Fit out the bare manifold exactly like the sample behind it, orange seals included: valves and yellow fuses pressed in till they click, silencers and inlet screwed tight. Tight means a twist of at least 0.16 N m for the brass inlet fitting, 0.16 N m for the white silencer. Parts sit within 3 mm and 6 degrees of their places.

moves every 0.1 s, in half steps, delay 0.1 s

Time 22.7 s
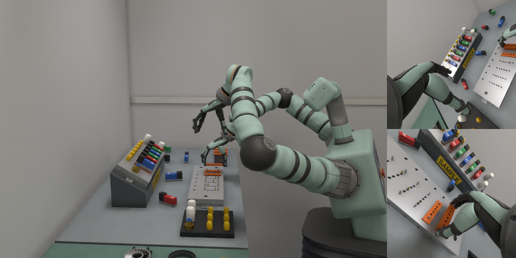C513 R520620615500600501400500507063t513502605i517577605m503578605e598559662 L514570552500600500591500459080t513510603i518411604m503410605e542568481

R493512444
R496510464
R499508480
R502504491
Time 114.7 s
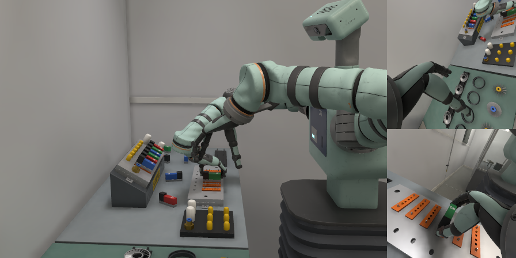C513 R517622591504588547600499493065t513501604i516578605m502579605e539554614 L513562447500600500584500446080t513510603i518411604m503410605e588521386

Rt500499500i500502500m500502500
Rt500494500i500505500m500505500
R502496501t500490499i501508500m501508500
R502488501496498501500t500493500i501505500m501506500
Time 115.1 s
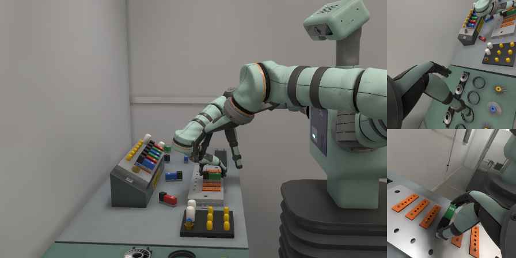C513 R517621591504588547600499493070t513498604i516581605m503581605e539553614 L513562447500600500584500446080t513510603i518411604m503410605e588521386

R502480501492498502500t500498500i501501500m501502500
R503474503482500502500
R501474504470502503500
R499474504466502502500
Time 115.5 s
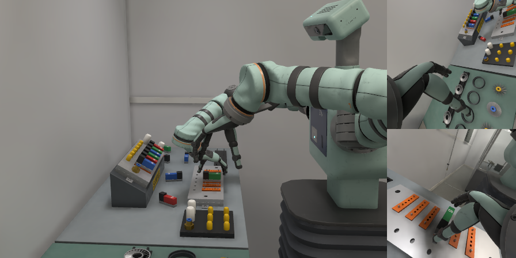C513 R516618591502592540600500494081t513492604i517586605m504586606e541551617 L513562447500600500584500446080t513510603i518411604m503410605e588521386

R499474504466500502500
R499476504466500502500
R499476502467502502500
R500480502474502502500
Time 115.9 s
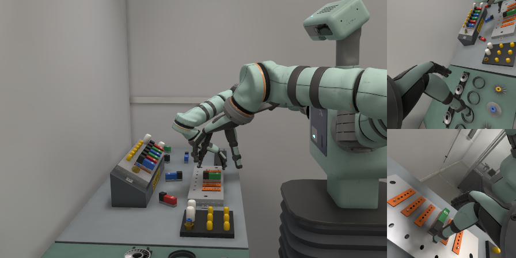C513 R516612591501599512600500494081t513492604i517586605m504586606e548551626 L513562447500600500584500446080t513510603i518411604m503410605e588521386

R502486501482508502500
R502494501490546502500
R502496500496586501500
R502498501500606500500
